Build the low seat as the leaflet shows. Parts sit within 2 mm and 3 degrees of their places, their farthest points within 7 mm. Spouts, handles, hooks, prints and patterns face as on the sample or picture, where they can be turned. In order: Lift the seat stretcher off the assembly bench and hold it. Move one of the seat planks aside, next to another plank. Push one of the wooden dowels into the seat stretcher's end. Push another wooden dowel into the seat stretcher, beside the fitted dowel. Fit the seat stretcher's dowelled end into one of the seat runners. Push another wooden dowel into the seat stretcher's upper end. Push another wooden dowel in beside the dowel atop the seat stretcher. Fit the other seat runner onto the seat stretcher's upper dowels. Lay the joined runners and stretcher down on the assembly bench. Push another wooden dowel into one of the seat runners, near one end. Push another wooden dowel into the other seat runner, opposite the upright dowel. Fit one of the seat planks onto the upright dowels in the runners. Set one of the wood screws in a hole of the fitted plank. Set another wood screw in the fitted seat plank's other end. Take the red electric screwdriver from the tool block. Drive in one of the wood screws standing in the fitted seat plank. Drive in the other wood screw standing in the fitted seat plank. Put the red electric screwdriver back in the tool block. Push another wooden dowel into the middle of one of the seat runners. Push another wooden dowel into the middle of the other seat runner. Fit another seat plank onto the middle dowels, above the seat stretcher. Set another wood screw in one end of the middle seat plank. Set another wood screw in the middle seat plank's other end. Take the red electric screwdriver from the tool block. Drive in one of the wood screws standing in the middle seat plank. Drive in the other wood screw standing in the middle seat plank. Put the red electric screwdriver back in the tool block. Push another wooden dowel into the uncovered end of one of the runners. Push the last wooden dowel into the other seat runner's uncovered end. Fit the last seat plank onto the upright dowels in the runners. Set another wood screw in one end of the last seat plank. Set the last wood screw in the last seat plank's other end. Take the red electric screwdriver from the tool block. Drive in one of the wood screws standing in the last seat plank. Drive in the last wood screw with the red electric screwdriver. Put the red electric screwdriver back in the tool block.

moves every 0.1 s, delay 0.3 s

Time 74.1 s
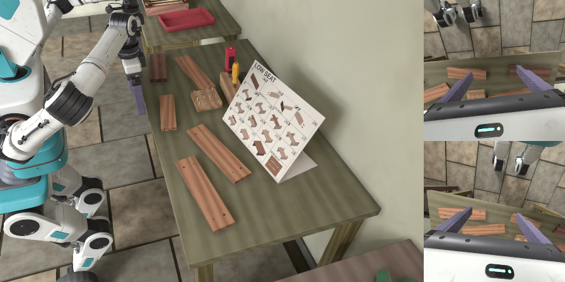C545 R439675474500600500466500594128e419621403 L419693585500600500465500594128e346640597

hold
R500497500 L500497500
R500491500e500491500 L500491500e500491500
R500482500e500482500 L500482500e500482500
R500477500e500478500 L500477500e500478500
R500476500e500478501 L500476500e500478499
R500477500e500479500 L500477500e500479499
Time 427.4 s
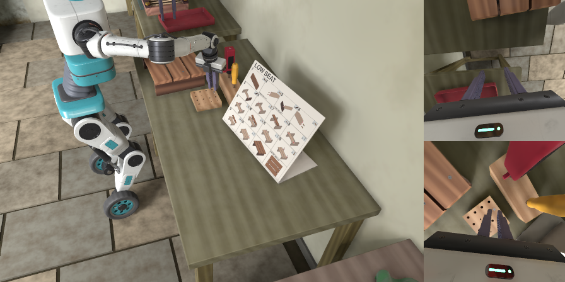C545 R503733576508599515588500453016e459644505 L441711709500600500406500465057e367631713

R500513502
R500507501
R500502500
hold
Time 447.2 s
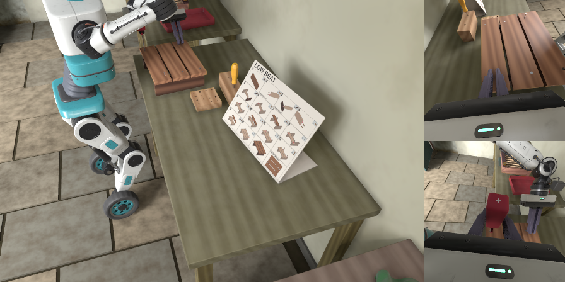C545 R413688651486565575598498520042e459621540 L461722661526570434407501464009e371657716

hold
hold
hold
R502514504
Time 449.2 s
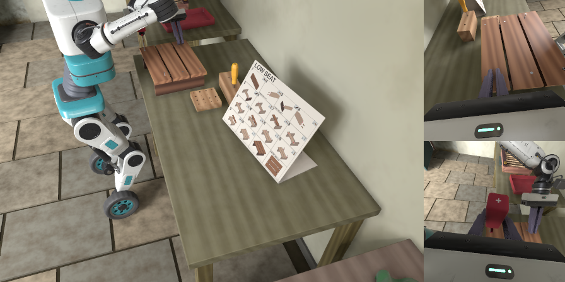C545 R413690651485565574598499520042e459622540 L461722661526570434407501464009e371657716

hold
hold
hold
R503514504
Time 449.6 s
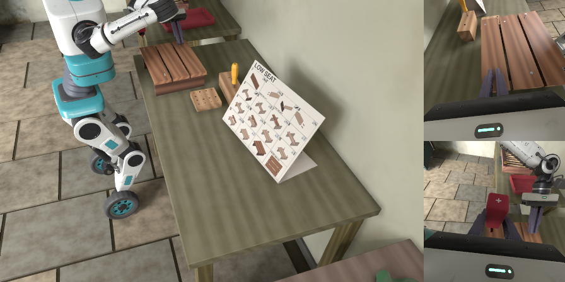C545 R413690651485565574598498521042e460622540 L461722661526570434407501464009e371657716

hold
L500509500
hold
R502514503
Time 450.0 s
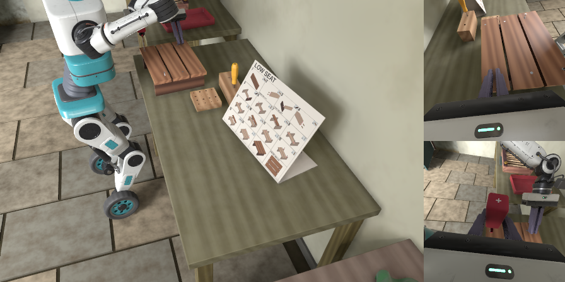C545 R413691651485565574598499521042e460622540 L461722661526570434407501464009e371657716

R502515503
hold
R503515504
R503516504
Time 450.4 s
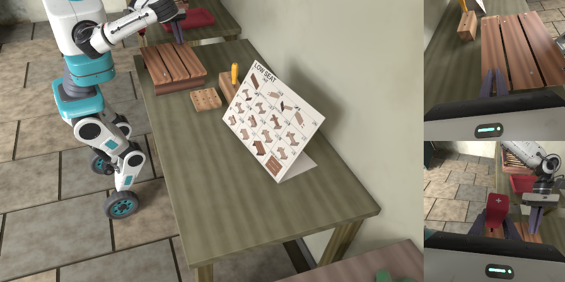C545 R412691651485565574598498521042e460622540 L461722661526570434407501464009e371657716

hold
hold
hold
R503517503
hold
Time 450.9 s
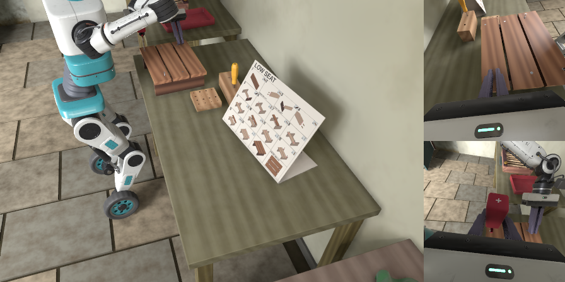C545 R412691651485565574598498521042e460623540 L461722661526570434407501464009e371657716

hold
R503518504
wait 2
R503509501
R504499499e502504493
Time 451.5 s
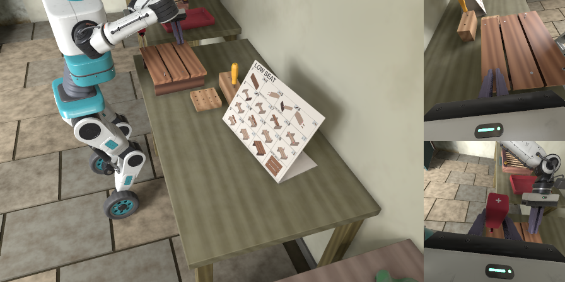C545 R412691651485565574598498521042e460623540 L461722661526570434407501464009e371657716

R504490499e497493492
R503482499500502501500e492484494
R508482497500506500500e493486492
R515487494500512500500e496493491
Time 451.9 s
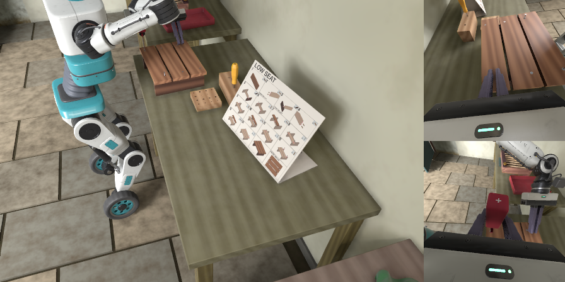C545 R413690651485564575598500520042e460624539 L461722660526570434407500464009e371657716

R521493491500517500500e499499492
R522497490500519500500e500500496
R522499490501519500500e499499499
R521500489500519500500e498496502
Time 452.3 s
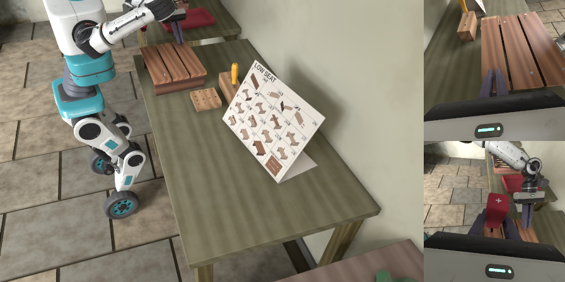C545 R418683649495564576600500506042e458619535 L461722660526570434407500464009e371657716

R521500488500519500500e497494504
R521499487500519500500e496493505
R520499486500519500500e495492506
R519500485499519500500e494490509
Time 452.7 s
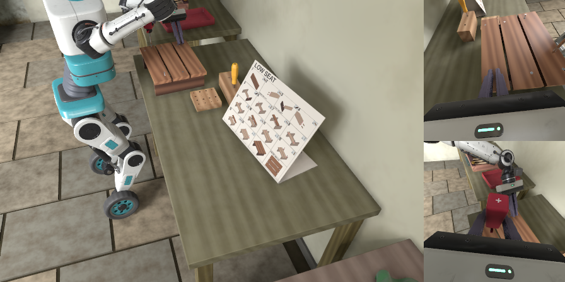C545 R426683644515564575598500481042e457618534 L461722660526570434407500464009e371657716

R518499485500519500500e494489511
R517499485500519500500e493489512
R515500484500519500500e492489514
R514499484500519500500e492489515
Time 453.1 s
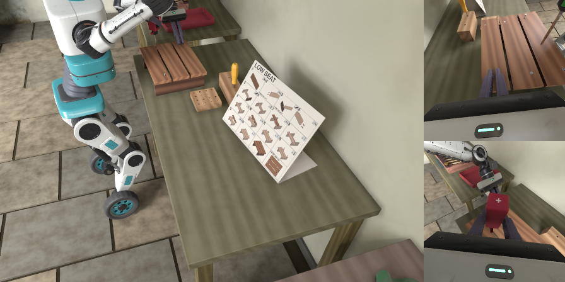C545 R435682637538564567587500450042e455615537 L461722660526570434407500464009e371657716

R514499483499519500500e492490515
R513499483499519500500e491490515
R512499482500519500500e491491514
R512499481500519500500e492492513
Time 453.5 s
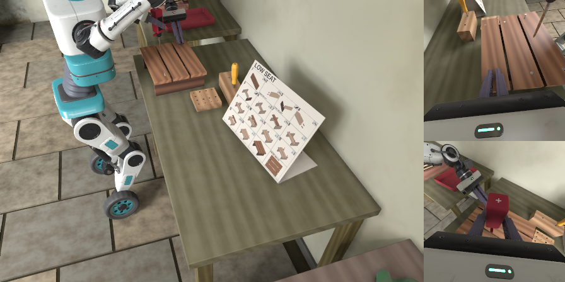C545 R441682630556564553569500427042e452610543 L461722660526570434407500464009e371657716

R511499481500519500500e492493512
R509499481500519500500e493494512
R509499479500519500500e493495511
R508499478500518500500e494495509
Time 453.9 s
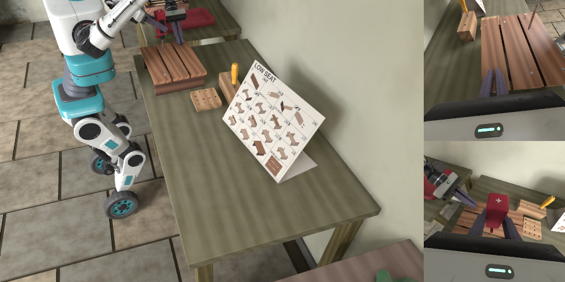C545 R447681621569564534545500411042e448606549 L461722660526570434407500464009e371657716

R506499478500518500500e494496509
R505499478499519500500e493495509
R504499478499519500500e486489507
R503499478500519500500e482485505
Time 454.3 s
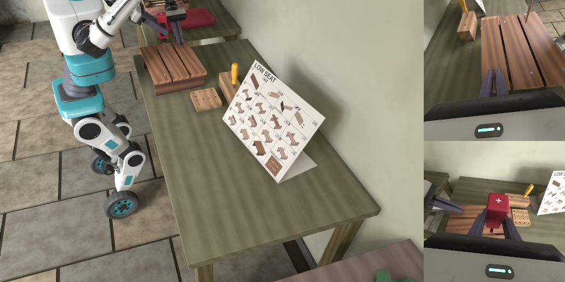C545 R450681613575564517521500402042e446604553 L461722660526570434407500464009e371657716

R502499477500519500500e480483503
R501499477500519500500e483487503
R500499477500519500500e487490503
R499499477500519500500e484489502
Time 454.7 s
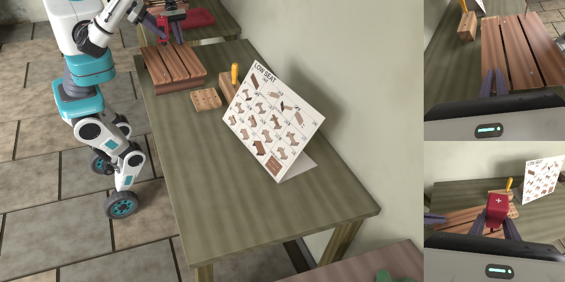C545 R451680602576564491488500401042e440600556 L461722660526570434407500464009e371657716

R498501476500519500500e488492502
R498503477500517500500e495497502
R499504483499513500500e497498502
R499504489500509500500e494498503
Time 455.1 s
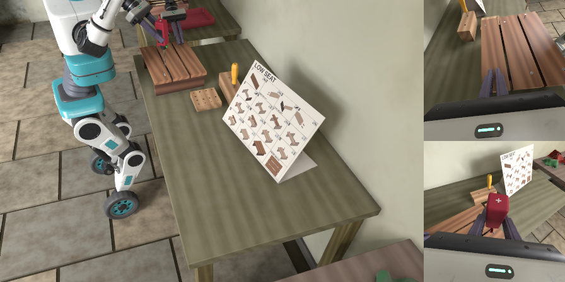C545 R451680593571564472463500407042e433594557 L461722660526570434407500464009e371657716

R499503495500504500500e495498502
hold
hold
hold
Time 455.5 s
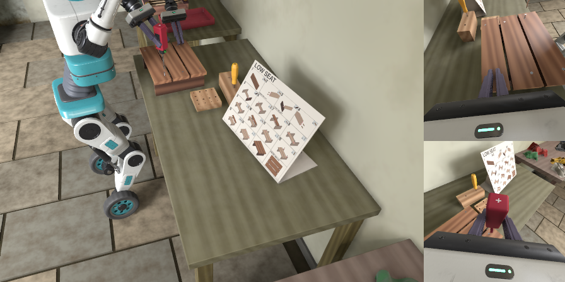C545 R450681584564564457444500417042e431593558 L461722660526570434407500464009e371657716

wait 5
R502500501
hold
R501500501
hold
hold
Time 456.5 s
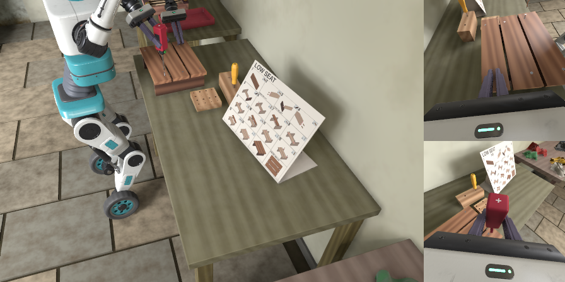C545 R449682584564564457444500417042e431593558 L461722660526570434407500464009e371657716

R499503505
R498506508499500500500
R498508507
R499508504
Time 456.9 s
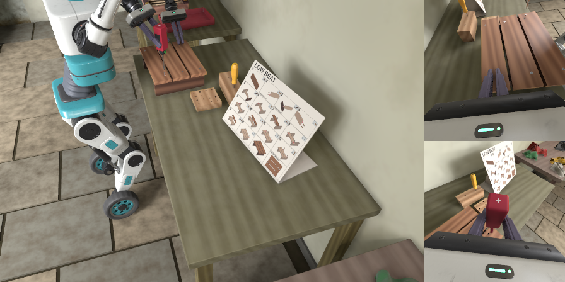C545 R450682585564564457444500417042e431593558 L461722660526570434407500464009e371657716

R500507502
R501506501
R502505500
R502508499500500500500
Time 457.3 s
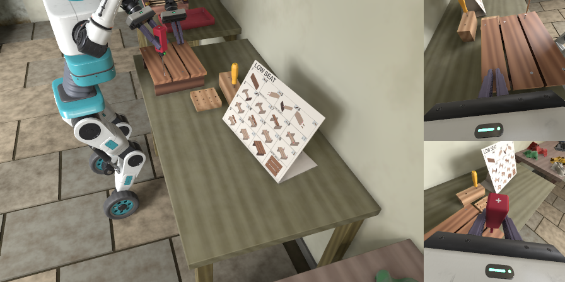C545 R449685587564564457444500417042e431595563 L461722660526570434407500464009e371657716

R502510499
R502511499
hold
R502511499
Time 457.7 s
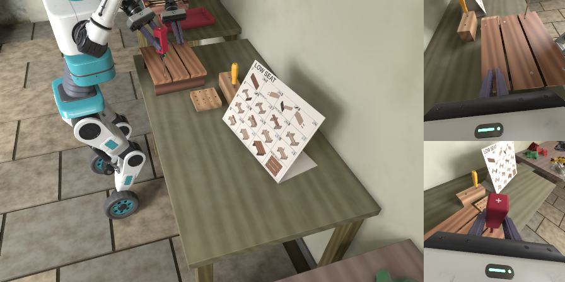C545 R449686587565563457444500417042e431595565 L461722660526570434407501464009e371657716

hold
hold
hold
hold
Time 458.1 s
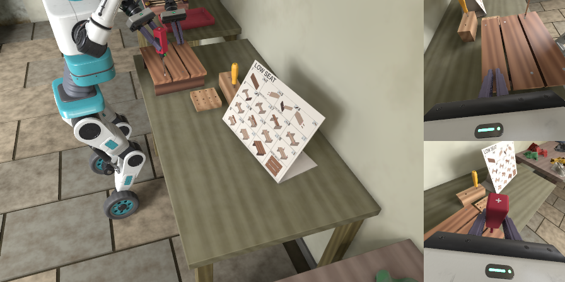C545 R449687587565563457445500417042e431596565 L461722660527570434407501464009e371657716

hold
hold
hold
R503509499
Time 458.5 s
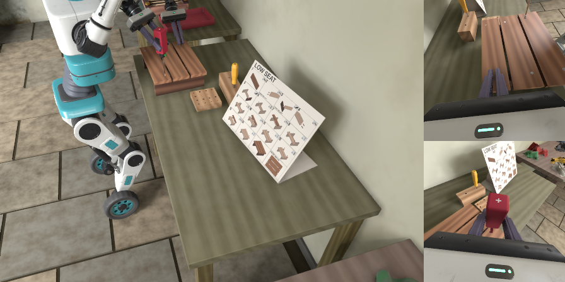C545 R449687587565563457445500417042e431596565 L461722660527570434407501463009e371657716

R503510498
R504512498
R504515498
R505516497
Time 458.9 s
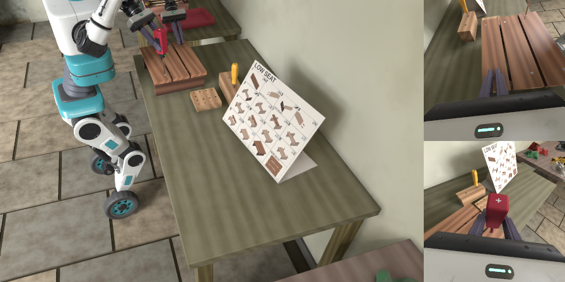C545 R449687587565563457445500417042e431596565 L461722660527570434407501463009e371657716

R505517497
hold
hold
hold
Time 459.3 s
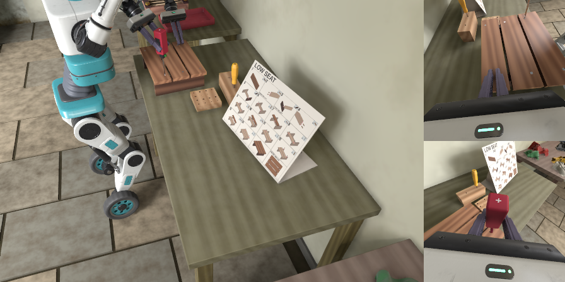C545 R449688587565563457445500416042e432596565 L461722660527570434407501463009e371657716

R505516497
R505516497
hold
hold
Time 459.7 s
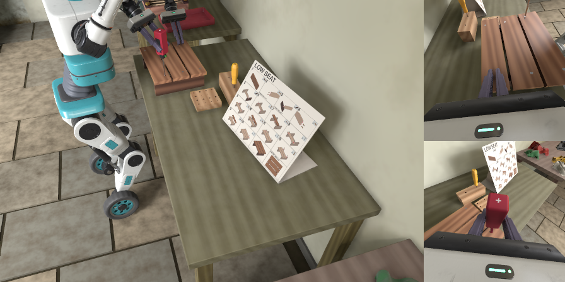C545 R449688587565563458445500416042e432596565 L461722660527570434407501463009e371657716

hold
hold
hold
hold
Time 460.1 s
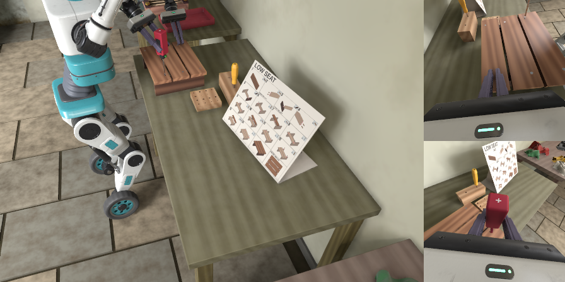C545 R449689587564564458445500416042e432596565 L461722660527570434407501463009e371657716

R504514498
R504514498
hold
R505514497
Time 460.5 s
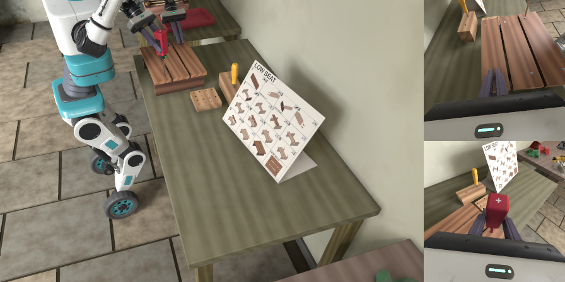C545 R449689587564564458445500416042e432597565 L461722660527570434407501463009e371657716

hold
R504514497
hold
hold
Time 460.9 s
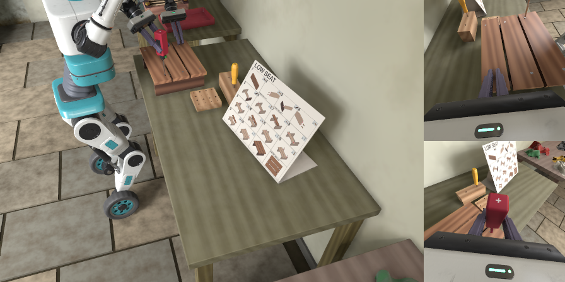C545 R449689587564564458445500416042e432597565 L461722660527570434407501463009e371657716

R504514497
hold
hold
R505514498
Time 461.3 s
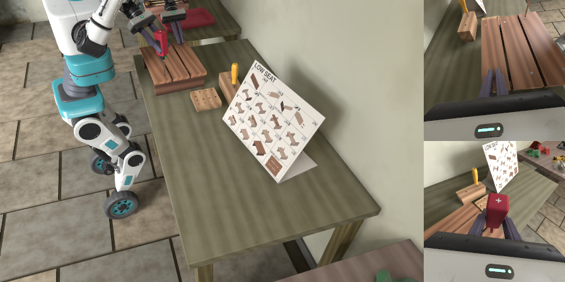C545 R449690587565564458446500416042e432597565 L461722660527570434407501463009e371657716

hold
hold
R504514497
hold
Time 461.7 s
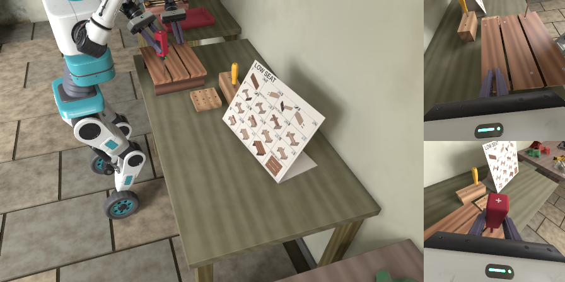C545 R449690587565564458446500416042e432597566 L461722660527570434407501463009e371657716

hold
hold
R504514497
hold
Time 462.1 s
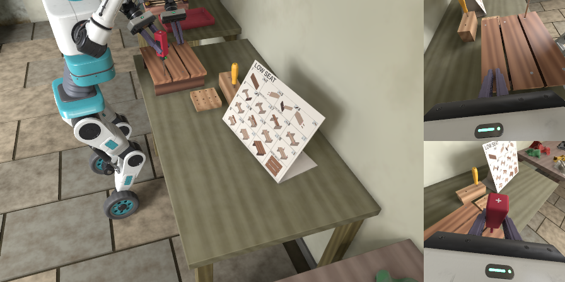C545 R449690587565564458446500416042e432597566 L461722660527570434407501463009e371657716

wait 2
R505514498
R505515498
R504515497
hold
